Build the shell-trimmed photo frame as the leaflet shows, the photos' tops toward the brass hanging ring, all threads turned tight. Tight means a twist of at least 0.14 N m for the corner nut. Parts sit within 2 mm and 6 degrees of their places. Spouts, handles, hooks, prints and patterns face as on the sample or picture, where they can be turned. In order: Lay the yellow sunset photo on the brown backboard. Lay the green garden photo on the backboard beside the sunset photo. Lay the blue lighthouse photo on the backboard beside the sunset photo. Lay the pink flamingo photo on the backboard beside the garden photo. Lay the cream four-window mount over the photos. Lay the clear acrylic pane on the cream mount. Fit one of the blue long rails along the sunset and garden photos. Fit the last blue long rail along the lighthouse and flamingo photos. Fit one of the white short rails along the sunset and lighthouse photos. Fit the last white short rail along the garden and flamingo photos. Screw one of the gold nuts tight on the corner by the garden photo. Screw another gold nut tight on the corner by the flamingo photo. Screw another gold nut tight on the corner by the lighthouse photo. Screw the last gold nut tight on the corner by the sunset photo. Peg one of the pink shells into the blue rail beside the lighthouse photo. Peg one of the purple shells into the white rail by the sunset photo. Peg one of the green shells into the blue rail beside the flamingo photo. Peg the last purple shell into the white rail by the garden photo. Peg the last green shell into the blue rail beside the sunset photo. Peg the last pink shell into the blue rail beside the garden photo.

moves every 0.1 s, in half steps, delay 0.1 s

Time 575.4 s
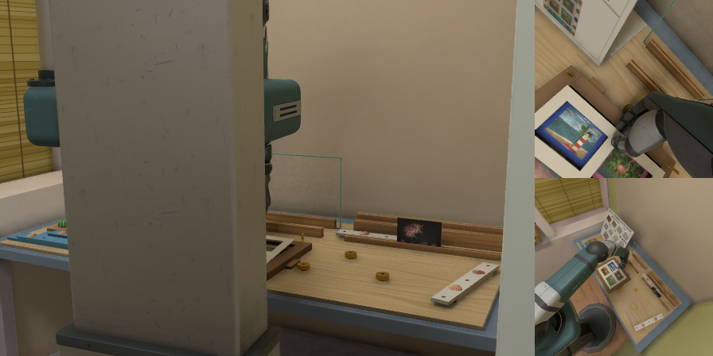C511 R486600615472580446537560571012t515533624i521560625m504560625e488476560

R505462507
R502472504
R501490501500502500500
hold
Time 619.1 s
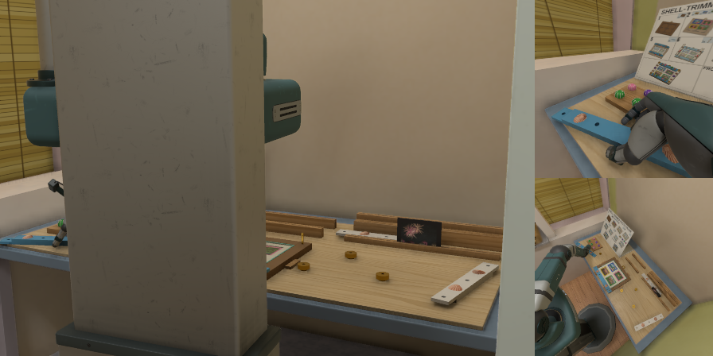C511 R372606622437577507511500599030t515516624i515578626m507544574e434497545

Rt500505500i500495500
hold
Rt500505500i500494500
Rt500505500i500494500
Ri500494500
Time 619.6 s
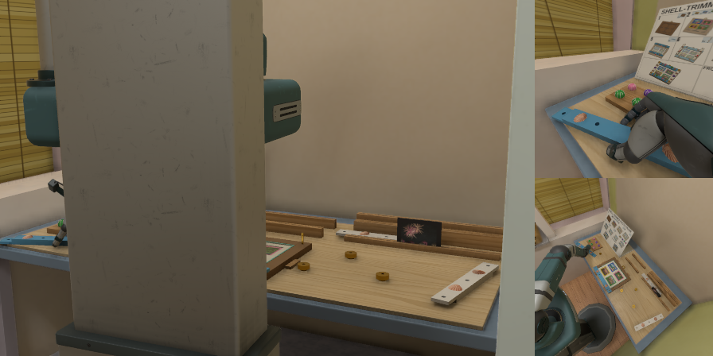C511 R372606622437577507511500599024t515519624i515572626m507544574e434497545

Rt500505500i500499500
Rt499505500
Rt499502499i500496499
Rt500507498i501490498m500500499
Rt500511497i501486497m500500497
Rt500509498i501491498
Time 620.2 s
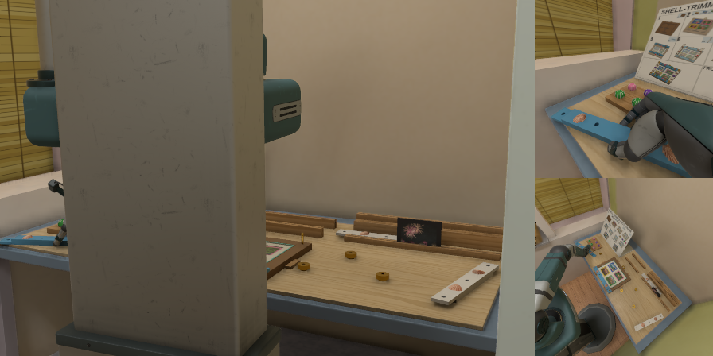C511 R372606622437577507511500599018t516523624i515567625m507544573e434498545

Rt500506499i501495499m500500497
Rm500500497
Rm500500497
Rm500500497
R500496500
R500482500m500501498
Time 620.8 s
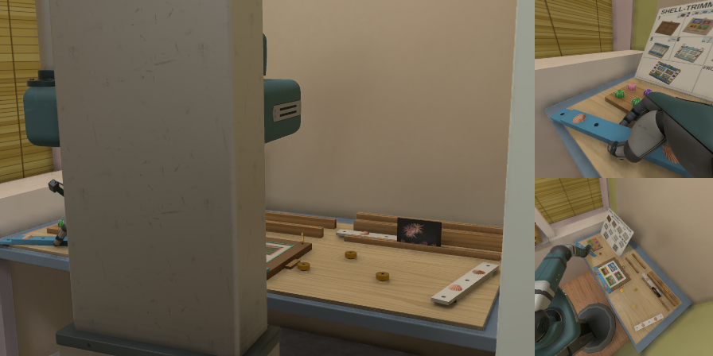C511 R372606622437577507511500599018t516523624i515568625m507544568e434498545

R501464499
R513450498500502500500
R532448497499504499500i501494499
R559462494499506499500t501508499i501492498m500500499
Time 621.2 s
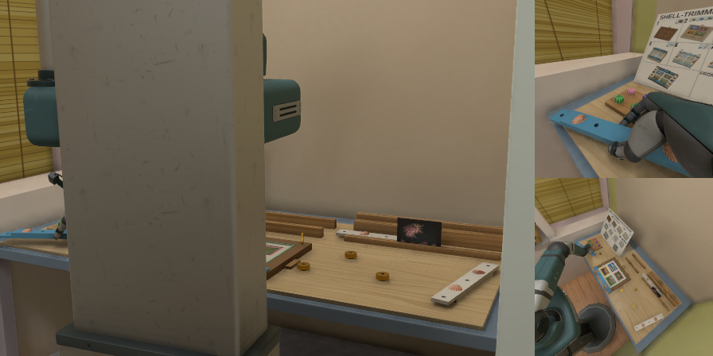C511 R373600622437577507511500599018t515523624i515568625m507545566e434490546

R582478490500508497500t501509499i501491498m500500498
R594488488500510497500t501510498i501489497
R599488489500512497500t501512497i501488497m500500498
R599490489498512496500t501513497i501487497
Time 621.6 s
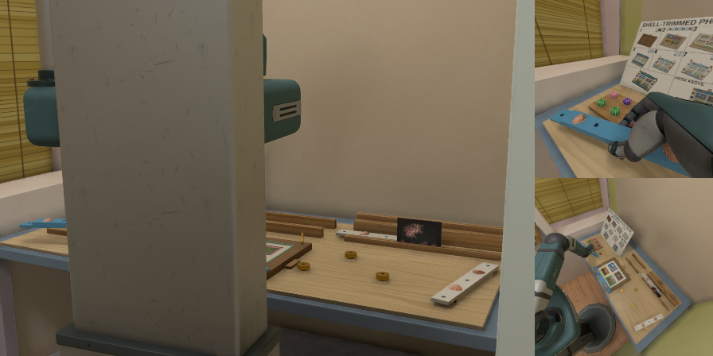C511 R391594620439578511518500598018t515523624i515567625m507545564e440475551

R599492489498512496500
R599492489498512496500
R599490489500514497500
R599488489500514497500
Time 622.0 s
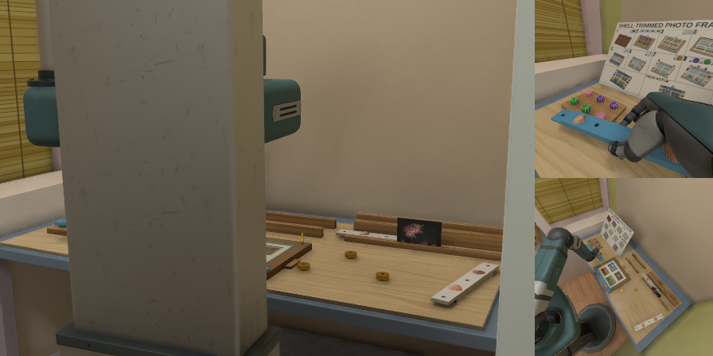C511 R411592618442580516527500596017t515523624i515567625m507545563e449468554

R600490488497514497500
R599490489497516497500
R599490489498516496500
R599490489500516497500
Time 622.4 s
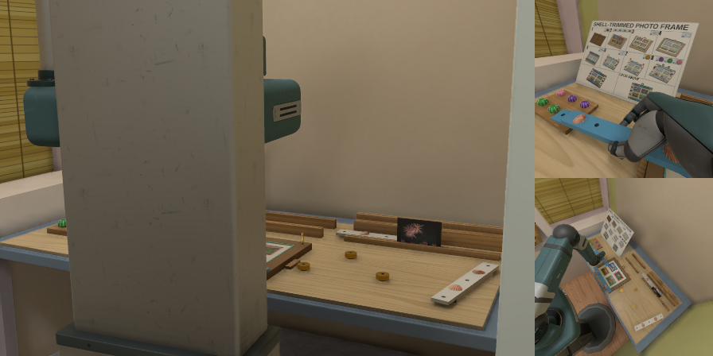C511 R431590616446581521537500593017t515523624i515567625m507545563e459463556

R599490489498516496500
R599490489497516497500
R599490489497518497500
R600490488499518499500
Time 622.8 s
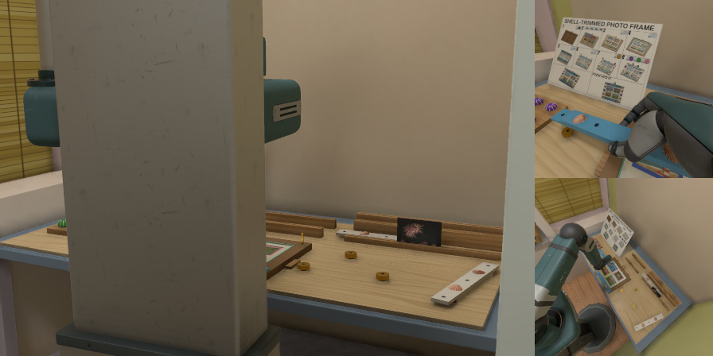C511 R452588614450583527548501588017t515523624i515567625m507545563e470459558

R599490489500518497500
R600490488498518496500
R599492489497518497500
R586496491499516499500
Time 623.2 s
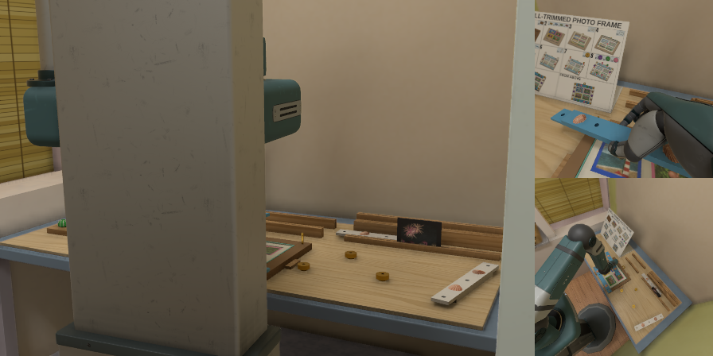C511 R469586612455584531558500582017t515523624i515567625m507545563e479457558

R569506492499512499500
R542514495499508499500
R518518498
hold
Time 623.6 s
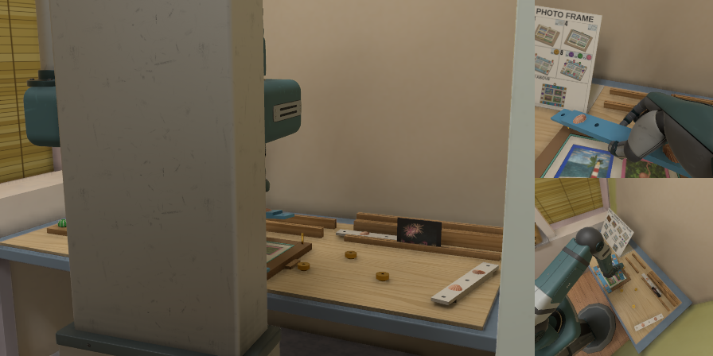C511 R484587610459584534565501576017t515523624i515567625m507545563e488458558

R500504500
hold
hold
R500502500
